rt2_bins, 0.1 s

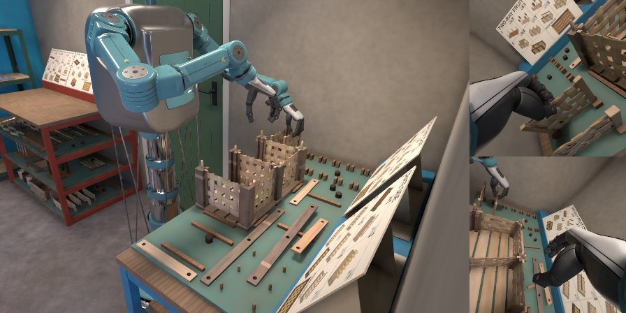R 478 -102 355, -1 0 -100, 82 58 0, 50, tips 15 14 125, 21 79 126, 4 79 126. L 506 340 151, 0 0 -100, -96 26 0, 1, tips 15 -38 124, 23 -54 125, 6 -54 126. Base. Camera 744 -1001 655, -33 84 -43, 93 37 2

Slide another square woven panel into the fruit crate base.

0 128 128 128 128 128 128 123 128 128 128 128 128 128 128 128 128 128 128 143 128 128 128 255 128 128 128 128 128 128 128 128 128 128 128 128
